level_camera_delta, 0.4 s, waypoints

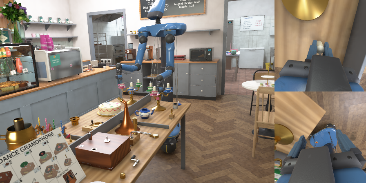R -239 536 2713, 0 100 1, -38 -1 93, 94. L 188 642 2371, -16 94 -30, -89 0 46, 22. Base. Camera 709, -1 23 97, 100 5 0

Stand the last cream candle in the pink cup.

R500500500500500501500 L500487500501501501496 B500500500
